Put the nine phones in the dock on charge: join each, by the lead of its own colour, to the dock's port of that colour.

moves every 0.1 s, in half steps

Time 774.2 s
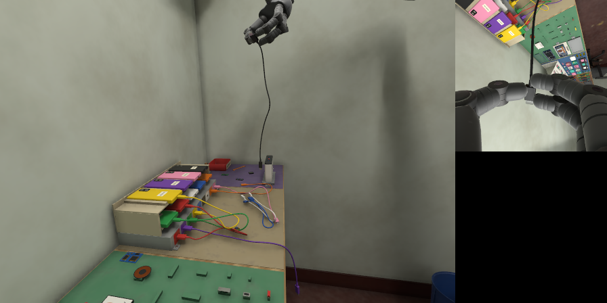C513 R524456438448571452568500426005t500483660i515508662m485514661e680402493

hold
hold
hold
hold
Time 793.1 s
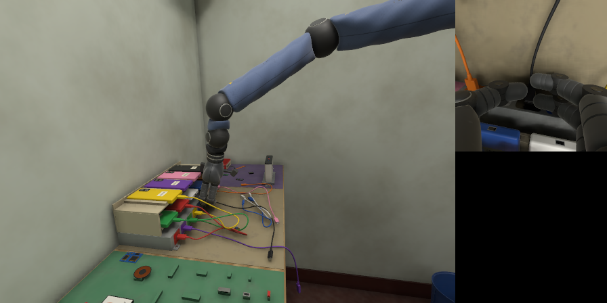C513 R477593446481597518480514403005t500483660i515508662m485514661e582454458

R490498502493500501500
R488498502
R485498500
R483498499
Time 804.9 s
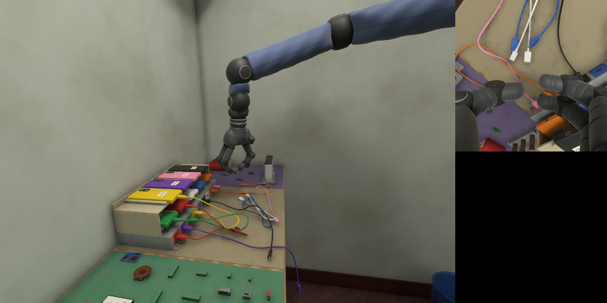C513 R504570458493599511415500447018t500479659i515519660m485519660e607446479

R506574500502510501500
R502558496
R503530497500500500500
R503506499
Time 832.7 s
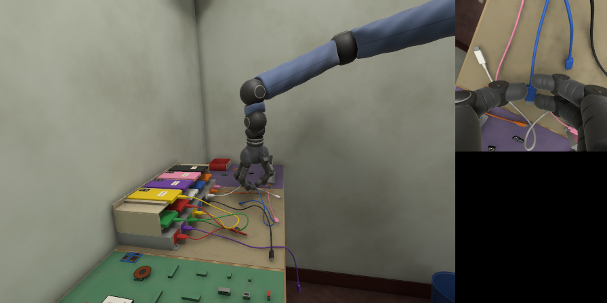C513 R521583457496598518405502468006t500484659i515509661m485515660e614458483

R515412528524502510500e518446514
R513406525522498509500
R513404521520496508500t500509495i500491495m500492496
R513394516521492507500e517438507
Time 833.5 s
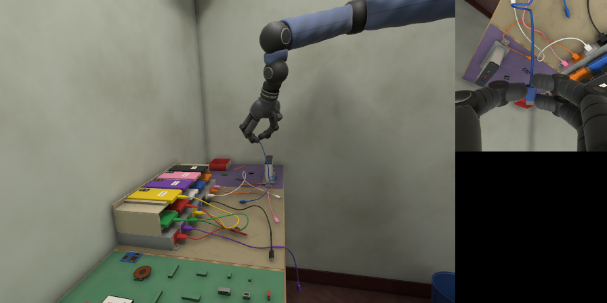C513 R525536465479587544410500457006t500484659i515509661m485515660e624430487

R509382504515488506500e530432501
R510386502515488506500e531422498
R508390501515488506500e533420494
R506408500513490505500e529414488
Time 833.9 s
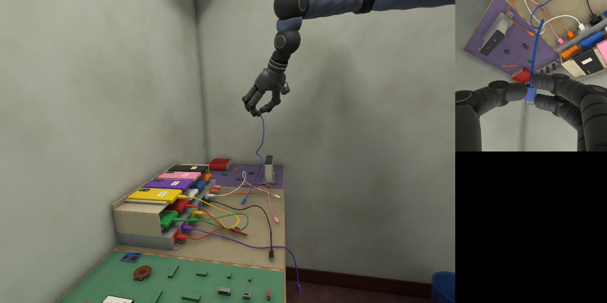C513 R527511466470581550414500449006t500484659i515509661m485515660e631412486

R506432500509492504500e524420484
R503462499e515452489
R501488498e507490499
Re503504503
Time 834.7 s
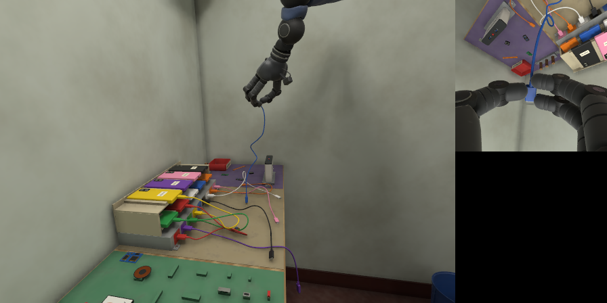C513 R527505467467579552416500446006t500484659i515509661m485515660e634400484

hold
hold
hold
hold
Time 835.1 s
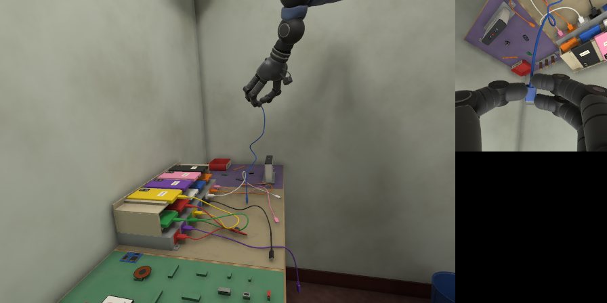C513 R527505467468579552416500446006t500484659i515509661m485515660e634400484

hold
hold
hold
hold
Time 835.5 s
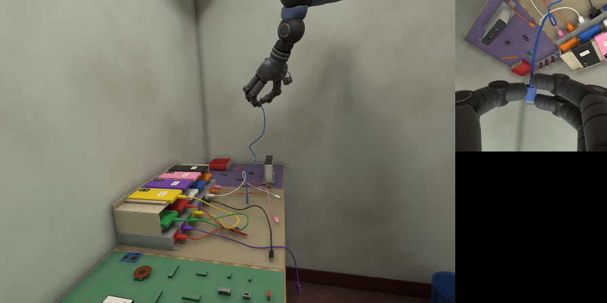C513 R527505467468579552416500446006t500484659i515509661m485515660e634400484

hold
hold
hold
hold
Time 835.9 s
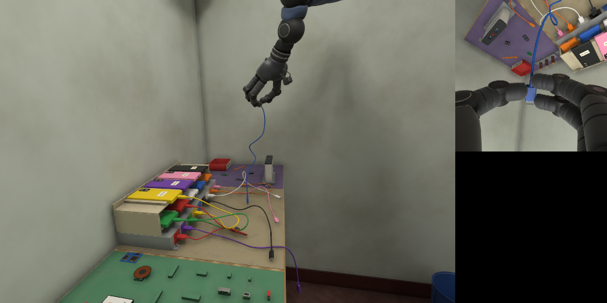C513 R527505467468579552416500446006t500484659i515509661m485515660e634400484

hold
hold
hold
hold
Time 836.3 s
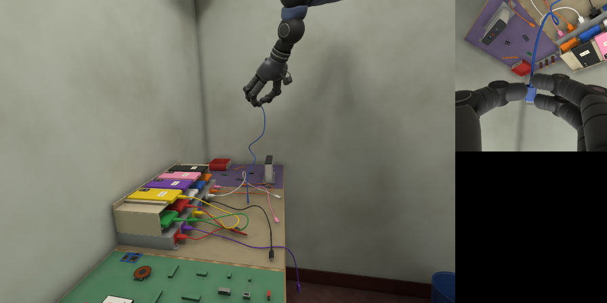C513 R527505467468579552416500446006t500484659i515509661m485515660e634400484

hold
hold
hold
R502520486496482498500e528510516
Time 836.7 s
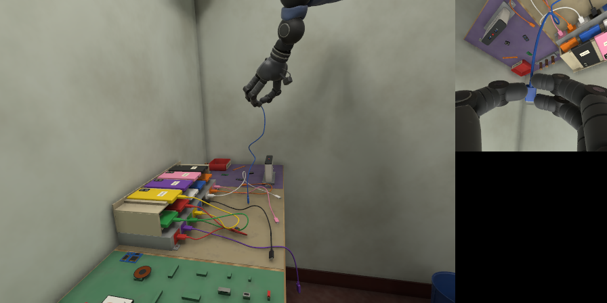C513 R527506466467579551417500445006t500484659i515509661m485515660e634400484

R500546474492460494500e553532533
R500568468489444489500e570562546
R496582462488432486500e571578549
R490594457487428484500e552580541
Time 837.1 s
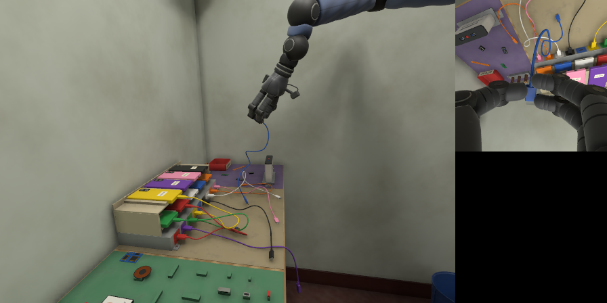C513 R526522459457586528448502414006t500484659i515509661m485515660e645410491

R482600454488430482500e522570526
R472604454490438483500e485564511
R459602457494450484500e451554497
R451600462497464486500e425548482
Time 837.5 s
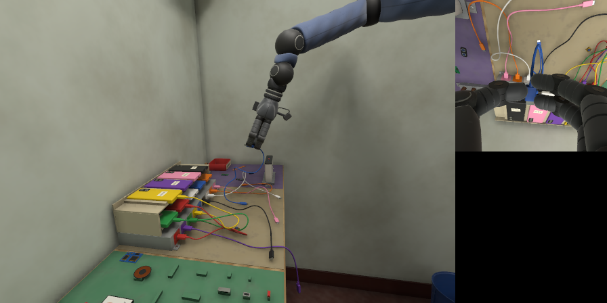C513 R518546450463593505488501401006t500484659i515509661m485515660e640422492

R445600464496474488500e413552475
R440598467498480488500e405552467
R438596468500484489500e397552457
R442592467501492487500e400556450
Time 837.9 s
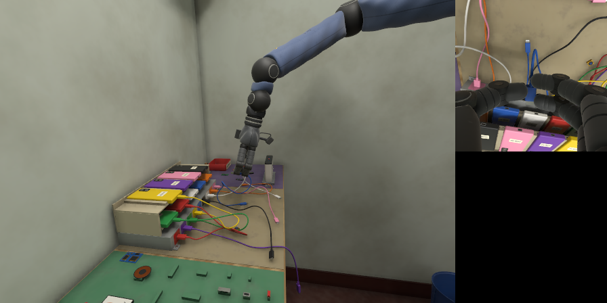C513 R505568443472596500502500400006t500484659i515509661m485515660e618432485

R445580466501502487500e402554444
R445574466503512488500e403554440
R444566468505518489500e408552436
R448562470504524491500e414556432
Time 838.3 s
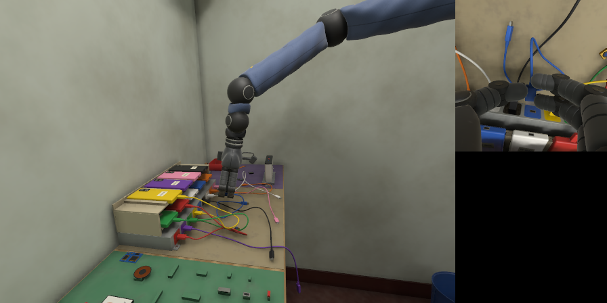C513 R492585437482598503492501400006t500484659i515509661m485515660e597442472

R447558471504526491500
R449538481503520493500
R458524491502512496500
R471502501
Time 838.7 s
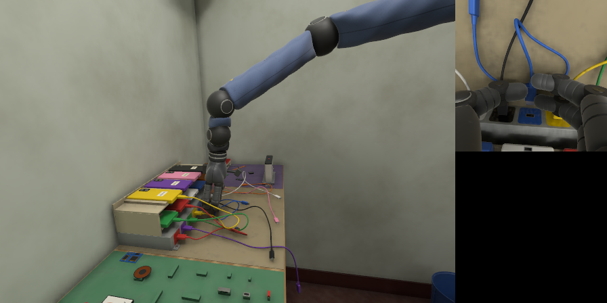C513 R482593434487599505479503402006t500484659i515509661m485515660e583452459

R489496500
R501496498502500501500
hold
hold
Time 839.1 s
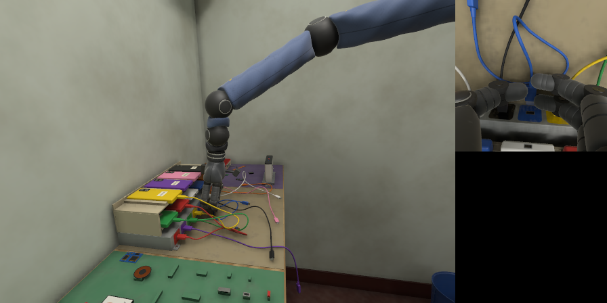C513 R481593434487599506479503402006t500484659i515509661m485515660e582452458

R488498497504500502500
R477498497506500500500
R477498497
R484498498502500501500
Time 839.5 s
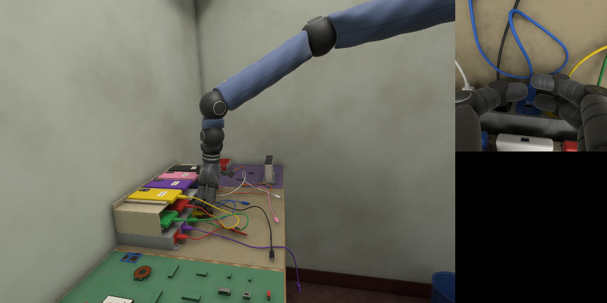C513 R477593435487599508479506402006t500484659i515509661m485515660e579453454

R491496501
R496496500
hold
hold
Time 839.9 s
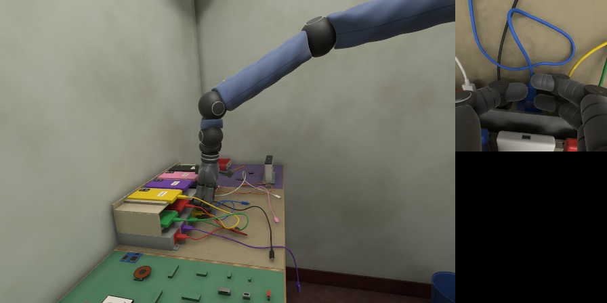C513 R476593435487599509479506402006t500484659i515509661m485515660e578453454

R496496498t500511494i500490494m500491495
R496496500497500501500t500517489i500485490m500486492
R496496500495500502500t500520487i500483489m500484491
R496496500
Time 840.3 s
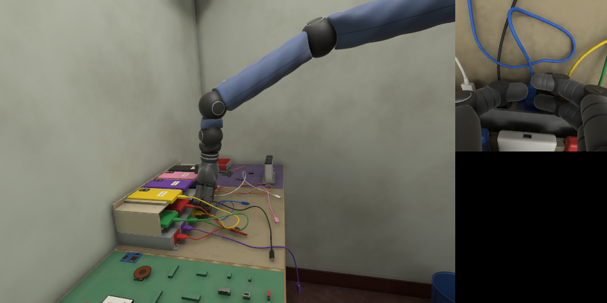C513 R475593435486599506480504402005t500484659i515509661m485515660e579454454

R494496498509500499500i500482489m500483491
R494498498519500497500t500520487
R493498497510500498500
R494496500496500500500
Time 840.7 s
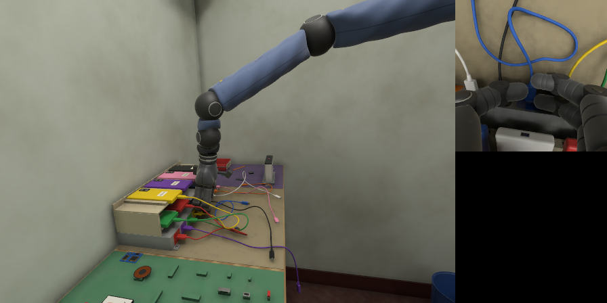C513 R475593435488598513480510403005t500484659i515509662m485515661e576453451

R493498501494500504500
R492500503
R491498501498500504500
R489498500
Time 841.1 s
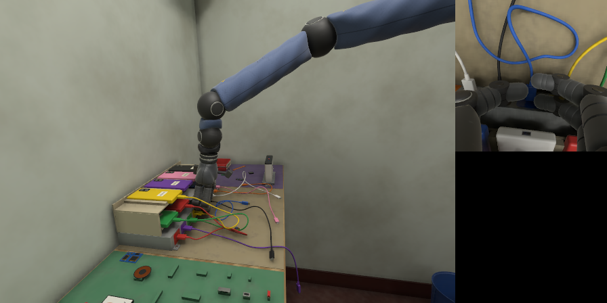C513 R474593436485598510480507402005t500484659i515509662m485515661e578454453

hold
hold
R494498500
R498498499
R499498497t500515490i500488491m500487492
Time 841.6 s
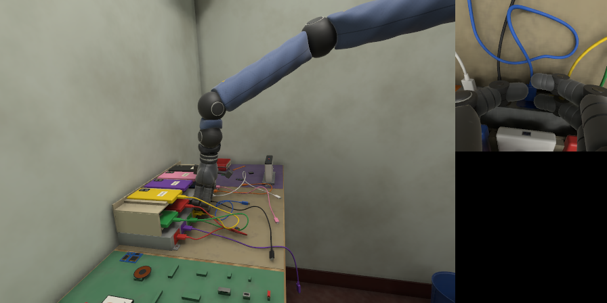C513 R474593436485598510480507402005t500484659i515509662m485515661e578454453

R499498497t500503497i500501496m500497497
Rt500495500i500510498m500504499
Rt500494501i500511499m500505500
R499496497t500493500m500505500
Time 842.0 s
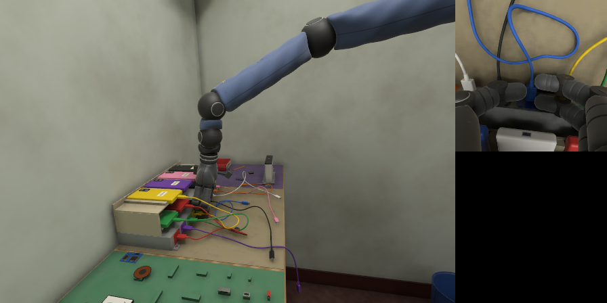C513 R474593436485598510480507402013t500481659i515516660m485516659e578454453

Rt500497500m500505501
Rt500500499i500501500
Rt500501500m500504501
hold
hold
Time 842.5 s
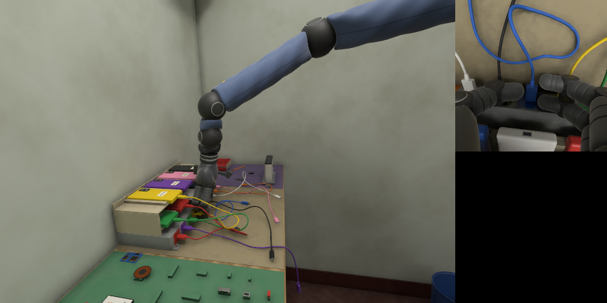C513 R474593436485598510480507402019t500479659i515520660m485520660e578454453

R512480498502498501500
R526462500502490501500
R546448508500470500500m500499500
R562444517498450499500m500498500
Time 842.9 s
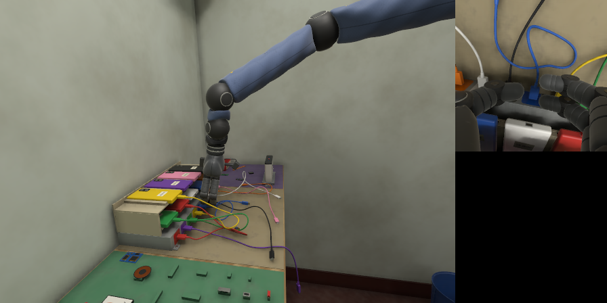C513 R481585437483598508496508400019t500479659i515520660m485522660e584447460

R563454520497426497500e551436549
R552472520495410496500e538444533
R544480518494404493500m500499500e526456520
R542482518494402493500e514460508
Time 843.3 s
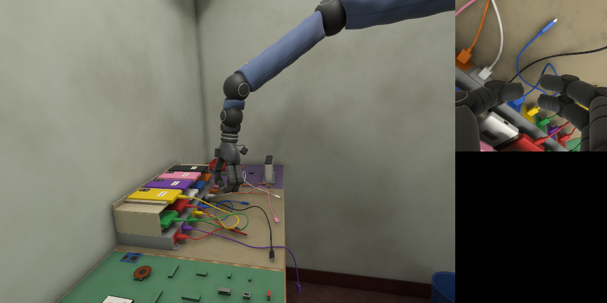C513 R492579441485599494560504420019t500479659i515520660m485520660e593434468

R541482517496402494500e502460496
R540480519498400495500e489456485
R539488516500402494500e477460473
R536492513500400496500e466462462
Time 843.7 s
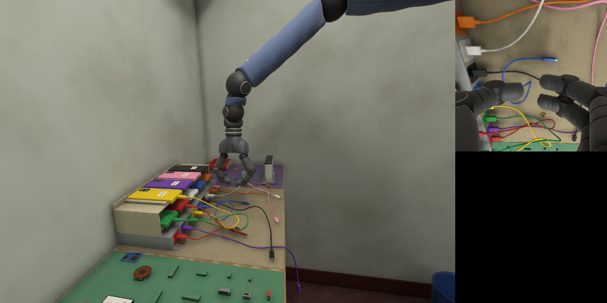C513 R501576445497599486599501484018t500479659i515520660m485520660e593423466

R531500509499400497500e459470453
R525508508501404498500e460484455
R519508506500410500500e468502467
R518510503500412500500e476514479
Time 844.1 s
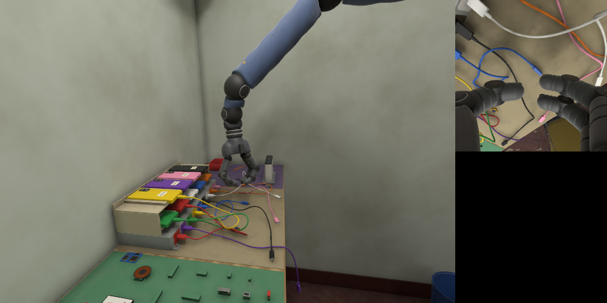C513 R507579447508599488584500554018t500479659i515520660m485520660e586417458

R522512505500410500500e479522483
R516512502500420500500e480522485
R515520500500438500500e483526489
R510514498500462500500e487522490
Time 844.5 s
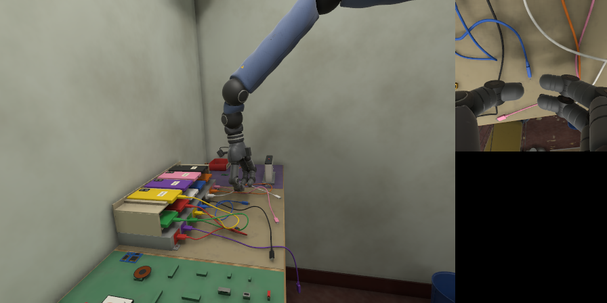C513 R510583448513599493544500590018t500479659i515520660m485520660e583420456

R505506498e492518494
Re494510498
hold
hold
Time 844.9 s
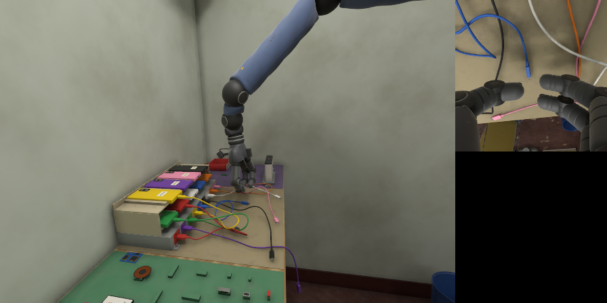C513 R511583448513599494542500591018t500479659i515520660m485520660e582421455

R503504493496496494500e490526494
R504512486488490486500e479550487
R506520481483486478500e468572478
R505524476480484474500e455588462
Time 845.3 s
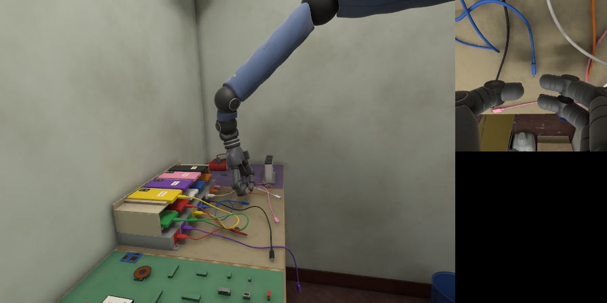C513 R512587445525596486534505594018t500479659i515520660m485520660e579429453

R506526474482484475500e453588452
R507524479486488481500e458580450
R505520487492492488500e469566461
R502516494498496495500e479548472
